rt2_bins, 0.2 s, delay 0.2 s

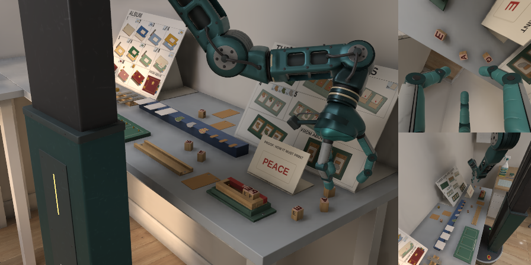R 253 -429 938, 6 -12 -99, 100 -3 7, 63, tips 0 -40 152, 35 20 152, -34 20 152. Base. Camera -588 -870 1406, 64 66 -38, 72 -69 0

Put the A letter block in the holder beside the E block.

0 127 129 121 131 129 130 146 128 128 128 128 128 128 128 128 128 128 128 128
